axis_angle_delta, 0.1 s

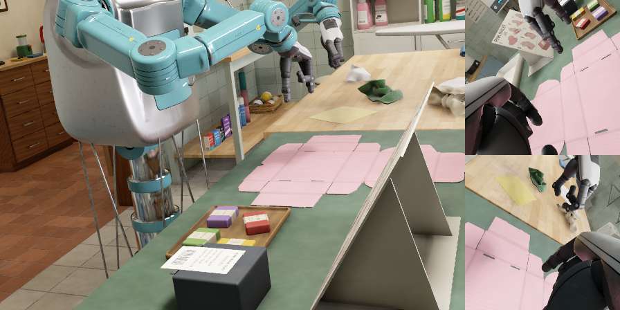R 496 -46 202, -1 0 -100, 35 94 0, 54, tips 15 0 125, 15 94 126, 6 44 73. L 532 178 211, 10 -3 -99, -42 90 -7, 18, tips 17 -23 106, 17 -68 108, 6 -44 74. Base. Camera 933 -1423 501, -40 87 -29, 92 38 -13

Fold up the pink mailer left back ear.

right position: 0.3 0.8 -0.1; rotation: 0.04 -0.07 1.00 4.8; gripper: 6.1; thumb: 0.0 -0.5 -0.1; index: 0.0 0.4 -0.1; middle: 0.0 0.0 0.1
left position: 0.6 -0.7 -0.1; rotation: 0.00 -0.14 -0.99 5.0; gripper: 1.7; thumb: 0.0 -0.1 0.0; index: 0.0 0.1 0.0; middle: 0.0 0.0 0.0
base: 0.0 0.0 0.0
